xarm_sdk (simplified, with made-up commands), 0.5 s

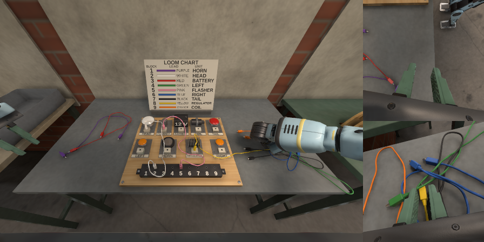R 521 -501 21, 1 -79 -61, -100 -1 0, 19. L 389 468 233, -7 -29 -95, -96 26 -1, 28. Base. Head 0 45. Camera 182 0 544, 71 0 -70, 0 -100 0
right.set_servo_cartesian([520.6, -501.4, 20.7, -179.9, -52.5, -89.3])
right.set_gripper_position(145)
left.set_servo_cartesian([389.3, 468.4, 233.1, -179.4, -17.3, -105.4])
left.set_gripper_position(216)
base.move(0.0, 0.0, 0.0)
head.move(0.0, 44.6)

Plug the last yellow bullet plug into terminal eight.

right.set_servo_cartesian([520.6, -500.4, 20.7, -179.9, -52.5, -89.2])
right.set_gripper_position(0)
left.set_servo_cartesian([389.3, 468.4, 233.0, -179.5, -17.3, -105.4])
base.move(0.0, 0.2, 0.0)
